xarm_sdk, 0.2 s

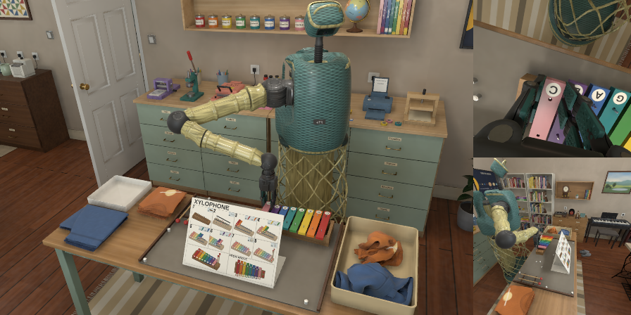R 400 -262 110, -1 0 -100, 33 94 0, 32. Base. Camera 2045 -274 1266, -87 -7 -48, -6 100 -5
arm.set_servo_cartesian([399.8, -261.5, 109.6, -179.7, -0.4, 160.8])
arm.set_gripper_position(243)
base.move(0.0, 0.0, 0.0)

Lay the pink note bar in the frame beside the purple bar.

arm.set_servo_cartesian([401.0, -261.9, 104.1, -179.8, -0.3, 160.8])
arm.set_gripper_position(0)
base.move(0.1, 0.0, 0.0)
